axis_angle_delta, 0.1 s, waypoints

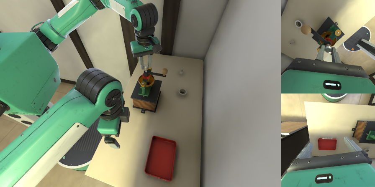R 579 -220 1066, 0 0 -100, 0 100 0, 110. L 655 80 1079, -1 0 -100, -94 -34 1, 25. Base. Camera 688 -379 1474, -9 60 -80, 100 7 -6

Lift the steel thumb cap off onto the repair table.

right position: 0.0 0.0 0.0; rotation: -0.38 -0.92 0.02 0.1
left position: -0.1 0.5 1.6; rotation: -0.62 0.29 -0.73 0.5; gripper: 0.0
base: 0.1 0.0 0.0
